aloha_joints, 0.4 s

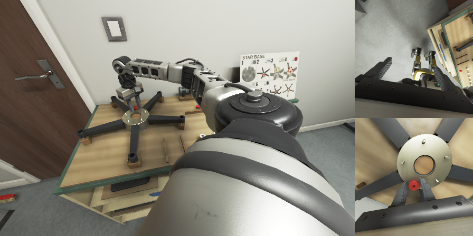R joints 76 54 -73 72 -100 92 -159, 517 -392 83, 0 0 -100, 9 100 0, 35. L joints 169 41 -124 90 -34 115 -136, 295 235 485, 0 0 -100, 0 -100 0, 110. Torso joints 371. Base. Head -60 42. Camera 82 -72 451, 37 -64 -67, -87 -50 0
[2.952, 0.708, -2.161, 1.568, -0.601, 2.013, -2.370, 1.00, 1.318, 0.948, -1.274, 1.253, -1.738, 1.608, -2.771, 0.32, 0.371, 0.000, 0.000, 0.000, -1.048, 0.732]

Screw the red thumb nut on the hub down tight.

[2.952, 0.703, -2.160, 1.559, -0.600, 2.018, -2.372, 1.00, 1.331, 0.948, -1.288, 1.251, -1.730, 1.609, -1.906, 0.00, 0.369, 0.000, 0.000, 0.000, -1.046, 0.732]
